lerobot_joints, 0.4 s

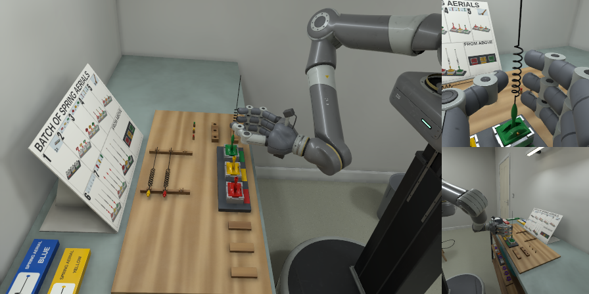R joints 60 97 34 130 42 -160 109, 533 -159 161, 83 -56 0, -56 -83 0, 17, tips 0 -21 175, 30 19 178, 0 19 178, -30 19 178. Torso joints 914. Base. Camera 710 673 708, -12 -79 -60, -99 9 8
{"j1.pos": 59.8, "j2.pos": 96.9, "j3.pos": 34.4, "j4.pos": 130.1, "j5.pos": 42.0, "j6.pos": -159.9, "j7.pos": 108.6, "grip.pos": 11, "thumb_x.pos": 0.0, "thumb_y.pos": -21.2, "thumb_z.pos": 175.2, "index_x.pos": 30.3, "index_y.pos": 19.4, "index_z.pos": 177.9, "middle_x.pos": 0.0, "middle_y.pos": 19.3, "middle_z.pos": 177.8, "ring_x.pos": -30.3, "ring_y.pos": 19.2, "ring_z.pos": 178.2, "t1.pos": 913.6, "forward.pos": 0.0, "left.pos": 0.0, "turn_left.pos": 0.0}

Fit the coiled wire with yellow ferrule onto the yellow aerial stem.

{"j1.pos": 58.6, "j2.pos": 94.4, "j3.pos": 48.6, "j4.pos": 138.3, "j5.pos": 52.1, "j6.pos": -141.9, "j7.pos": 89.5, "grip.pos": 16, "thumb_x.pos": 0.0, "thumb_y.pos": -24.3, "thumb_z.pos": 176.2, "index_x.pos": 30.3, "index_y.pos": 22.6, "index_z.pos": 177.9, "middle_x.pos": 0.0, "middle_y.pos": 22.5, "middle_z.pos": 177.8, "ring_x.pos": -30.3, "ring_y.pos": 22.4, "ring_z.pos": 178.2, "t1.pos": 913.7, "forward.pos": -0.1, "left.pos": 0.0, "turn_left.pos": 0.0}
